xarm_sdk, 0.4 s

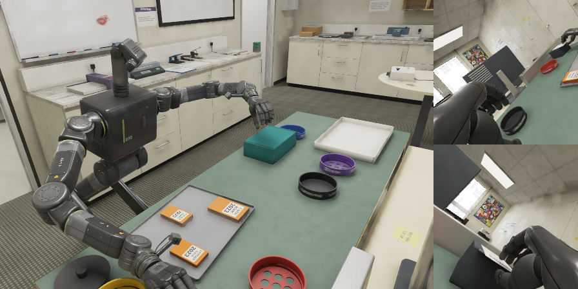R 780 -489 79, 81 -21 -54, 53 -14 84, 16, tips 15 32 124, 21 62 126, 4 63 125, -13 61 122, -28 64 109. L 563 287 184, 44 -37 -82, -62 53 -57, 60, tips 15 -10 124, 21 -84 125, 4 -84 125, -13 -85 121, -28 -86 109. Base. Camera 1045 -788 654, -50 75 -43, 84 54 -3
right.set_servo_cartesian([780.4, -489.0, 79.1, 123.0, 0.0, 75.3])
right.set_gripper_position(142)
right.move_thumb(15.4, 31.5, 124.2)
right.move_index(20.7, 62.1, 125.5)
right.move_middle(4.0, 62.9, 125.0)
right.move_ring(-12.5, 61.5, 121.9)
right.move_little(-27.8, 64.1, 109.1)
left.set_servo_cartesian([563.3, 286.8, 183.8, -145.0, 0.1, -130.6])
left.set_gripper_position(528)
left.move_thumb(14.9, -9.7, 124.3)
left.move_index(21.4, -84.4, 125.4)
left.move_middle(3.8, -84.2, 125.2)
left.move_ring(-12.9, -84.6, 121.5)
left.move_little(-27.9, -86.4, 109.3)
base.move(0.0, 0.0, 0.0)

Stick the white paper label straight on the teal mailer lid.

right.set_servo_cartesian([784.5, -490.3, 79.4, 121.9, -0.1, 75.3])
right.set_gripper_position(37)
right.move_thumb(15.4, 37.1, 124.2)
right.move_index(20.7, 53.6, 125.6)
right.move_middle(4.0, 55.9, 125.1)
right.move_ring(-12.6, 52.2, 122.0)
right.move_little(-27.9, 56.5, 109.1)
left.set_servo_cartesian([563.2, 286.9, 183.7, -145.1, 0.1, -130.6])
left.set_gripper_position(530)
left.move_thumb(15.1, -9.8, 124.3)
left.move_index(21.4, -84.6, 125.4)
left.move_middle(3.8, -84.6, 125.1)
left.move_ring(-12.9, -84.8, 121.5)
base.move(0.0, 0.2, 0.0)
